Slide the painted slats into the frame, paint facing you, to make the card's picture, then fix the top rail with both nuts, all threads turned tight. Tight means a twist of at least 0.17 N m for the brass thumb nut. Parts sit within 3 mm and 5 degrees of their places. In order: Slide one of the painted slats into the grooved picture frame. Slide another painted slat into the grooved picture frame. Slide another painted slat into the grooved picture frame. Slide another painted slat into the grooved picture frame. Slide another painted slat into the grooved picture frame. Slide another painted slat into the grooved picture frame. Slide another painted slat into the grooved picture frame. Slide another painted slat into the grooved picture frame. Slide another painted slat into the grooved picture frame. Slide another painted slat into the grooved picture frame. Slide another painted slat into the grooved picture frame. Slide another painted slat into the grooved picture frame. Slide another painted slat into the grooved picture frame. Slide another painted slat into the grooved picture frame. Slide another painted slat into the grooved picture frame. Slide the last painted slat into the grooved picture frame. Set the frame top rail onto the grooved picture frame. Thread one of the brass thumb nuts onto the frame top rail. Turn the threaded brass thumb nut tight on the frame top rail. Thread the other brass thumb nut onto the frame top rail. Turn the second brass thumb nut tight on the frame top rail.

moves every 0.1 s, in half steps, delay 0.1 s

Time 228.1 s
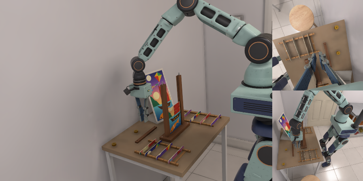C518 R492634547500600501421499562014e557502549

R500576445
R514582457
R518572475497500501500
R516552488
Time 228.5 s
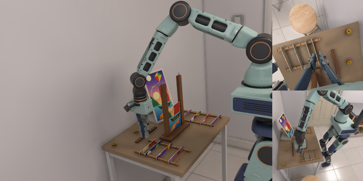C518 R492652536500600500421500562014e546513544

R509530496
hold
hold
hold
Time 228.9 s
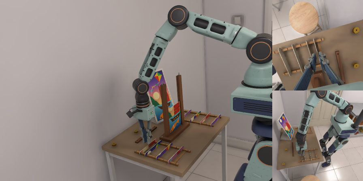C518 R493656535500600500421500562014e545515544

R500516500
R498532499
R498536499
R500530500
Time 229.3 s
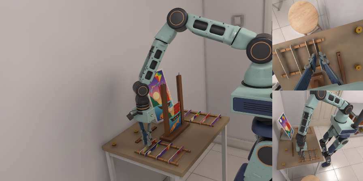C518 R493660535500600499421501562014e543518544

R500516500
R500506500
hold
R500500500500500500486
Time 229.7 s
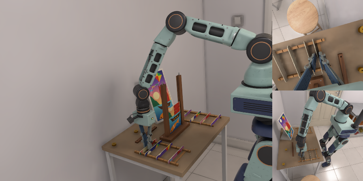C518 R493664535500600499421500562014e542521543

hold
hold
hold
R500496500
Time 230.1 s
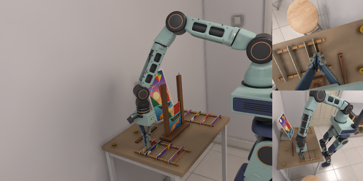C518 R493664535500600499421501562001e542521543

R500472500
R500444500
R500418500
R499404502
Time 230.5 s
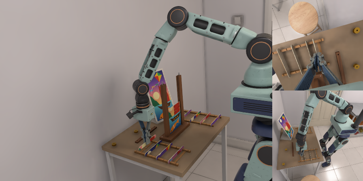C518 R493655535500600500421500562001e544516543

R496396503
R495396504
R500396509
R506398519
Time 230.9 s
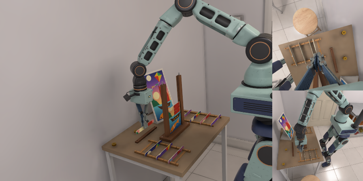C518 R492633536499600500421500562001e553502543

R515400528
R523404537
R529410543
R534412547
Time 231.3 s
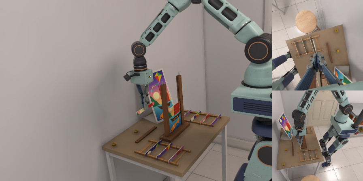C518 R497609544499600500421500562001e568487544

R537414549
R540414548
R546418549e563464497
R552426551e562468494
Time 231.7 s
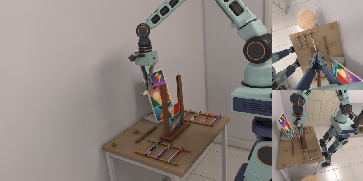C518 R504592553499600500421500562001e579479543

R566440551e564468486
R576454549e562468481
R584474547
R586492543
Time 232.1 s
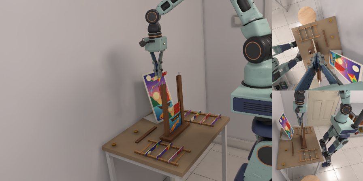C518 R522580565499600499421500562001e596470539

R567508531
R543514521
R519510510
R507504504
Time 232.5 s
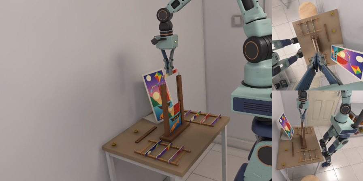C518 R532582569500600499421500562001e601468537

hold
hold
R498520499
R498540499
R498546499
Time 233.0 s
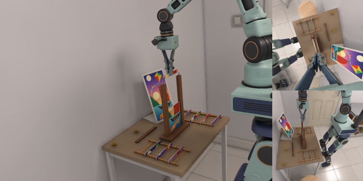C518 R532583569500600499421501562001e601469538

R500540500
R500550500502500501500
R500570500
R500588500
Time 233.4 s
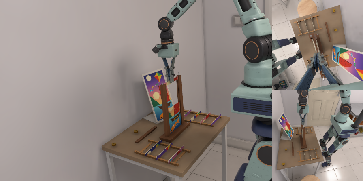C518 R532596569500600500421500562001e596473544

R498596499
R498594499
R500588500
R500568500
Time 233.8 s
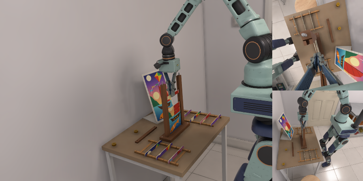C518 R532614569500600499421501562001e589479551

R500544500502500501510
R500520500500500500508
hold
hold
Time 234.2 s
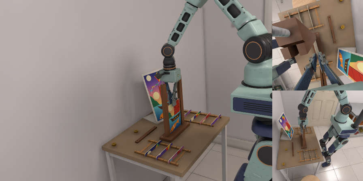C518 R532624569500600500421500562014e584484555

hold
hold
R503472499
R509444500
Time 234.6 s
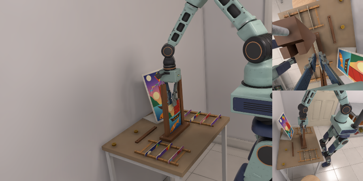C518 R532624569500600499421500562014e584484555

R534434500
R563440502
R583450506
R594466511
